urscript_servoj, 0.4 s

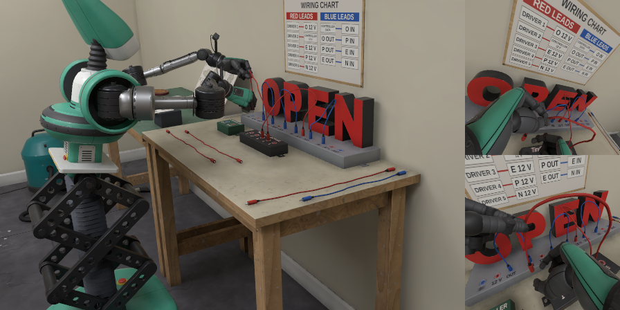R joints 96 23 -86 93 32 -74 134, 664 31 145, 46 53 -71, 75 -66 0, 11, tips 15 28 124, 15 66 125, 7 43 74, -10 40 66, -22 40 59. L joints 93 41 -67 84 88 -40 63, 683 43 263, 6 -86 -50, -100 -7 1, 0, tips 15 -41 126, 17 -53 126, 7 -45 62, -11 -43 56, -22 -42 51. Torso joints 178. Base. Camera -256 -1699 578, 41 86 -31, 89 -45 -6
servoj([1.6783, 0.4048, -1.4926, 1.6311, 0.5579, -1.2863, 2.3343]) # right
rq_move(225) # right
set_thumb([0.015, 0.028, 0.124]) # right
set_index([0.015, 0.066, 0.125]) # right
set_middle([0.007, 0.043, 0.074]) # right
set_ring([-0.010, 0.040, 0.066]) # right
set_little([-0.022, 0.040, 0.059]) # right
servoj([1.6169, 0.7175, -1.1616, 1.4650, 1.5376, -0.7021, 1.1080]) # left
rq_move(255) # left
set_thumb([0.015, -0.041, 0.126]) # left
set_index([0.017, -0.053, 0.126]) # left
set_middle([0.007, -0.045, 0.062]) # left
set_ring([-0.011, -0.043, 0.056]) # left
set_little([-0.022, -0.042, 0.051]) # left
set_torso([0.178])
set_base([0.000, 0.000, 0.0000])

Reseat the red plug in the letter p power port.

servoj([1.6704, 0.3848, -1.4926, 1.5835, 0.5506, -1.2595, 2.3222]) # right
rq_move(224) # right
set_index([0.015, 0.066, 0.126]) # right
set_little([-0.021, 0.040, 0.059]) # right
servoj([1.6166, 0.7169, -1.1616, 1.4631, 1.5381, -0.7024, 1.1069]) # left
set_thumb([0.017, -0.058, 0.120]) # left
set_index([0.019, -0.037, 0.120]) # left
set_little([-0.021, -0.041, 0.052]) # left
set_base([0.000, 0.000, 0.0002])
